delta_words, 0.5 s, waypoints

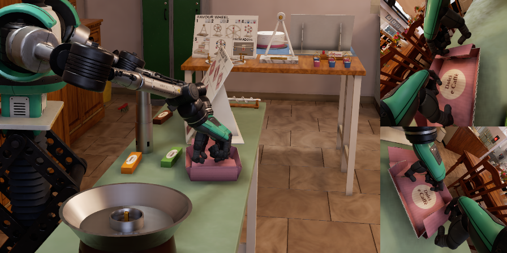R 53 555 1543, -6 99 -12, 87 11 48, 19, tips 17 23 106, 17 70 107, 6 44 74, -10 40 66, -22 39 60. L 68 594 1671, -1 100 -1, -69 0 73, 35, tips 16 -12 110, 15 -81 112, 6 -43 74, -10 -40 66, -21 -39 60. Camera 1454, 0 28 96, 100 0 0

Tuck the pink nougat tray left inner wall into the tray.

R left 1 down 7 near 4 tipnear 1 tipleft 1 open 2t500500500i498506504m500500500r500500500l500500499 L left 4 up 71 away 39 tipaway 2 ccw 13 tipleft 1 close 14t501488497i502508497m500500500r500500500l500500500
